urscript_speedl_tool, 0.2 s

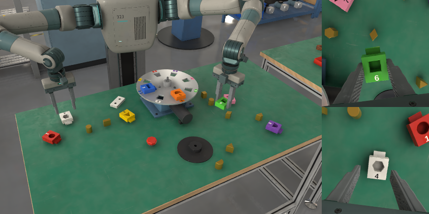R -417 828 1046, 1 100 1, -89 1 -46, 66. L 296 776 1043, 0 100 0, 70 0 -71, 48. Base. Camera 1717, 1 61 79, 100 -2 0

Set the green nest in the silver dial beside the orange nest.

speedl(in_tool([-0.001, 0.008, 0.007, 0.02, 0.03, -0.02]), a=5) # right
rq_move(124) # right
speedl(in_tool([0.007, -0.134, -0.063, -0.03, -0.01, -1.45]), a=5) # left
rq_move(180) # left
set_base([0.000, 0.000, 0.00])
